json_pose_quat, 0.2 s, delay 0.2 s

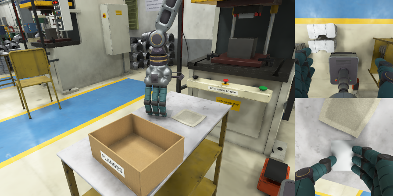R 133 -855 749, 0 0 -100, 93 37 0, 49, tips 0 -39 232, 37 39 235, 0 39 235, -37 39 235. L 653 -5 1031, 0 0 -100, 0 -100 0, 202, tips 0 120 232, 37 -117 234, 0 -117 234, -37 -117 234. Camera 813 -346 1169, -70 -60 -39, -64 77 -4
{"right": {"position": [0.133, -0.855, 0.749], "rotation": [0.000, 0.562, 0.827, 0.001], "gripper": 0.049, "thumb": [0.000, -0.039, 0.232], "index": [0.037, 0.039, 0.235], "middle": [0.000, 0.039, 0.235], "ring": [-0.037, 0.039, 0.235]}, "left": {"position": [0.653, -0.005, 1.031], "rotation": [0.001, -1.000, 0.000, 0.001], "gripper": 0.202, "thumb": [0.000, 0.120, 0.232], "index": [0.037, -0.117, 0.234], "middle": [0.000, -0.117, 0.234], "ring": [-0.037, -0.117, 0.234]}}

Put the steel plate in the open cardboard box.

{"right": {"position": [0.133, -0.854, 0.758], "rotation": [-0.001, 0.562, 0.827, 0.001], "gripper": 0.034, "thumb": [0.000, -0.011, 0.222], "index": [0.037, 0.023, 0.231], "middle": [0.000, 0.023, 0.231], "ring": [-0.037, 0.023, 0.230]}, "left": {"rotation": [0.000, -1.000, 0.000, 0.000]}}
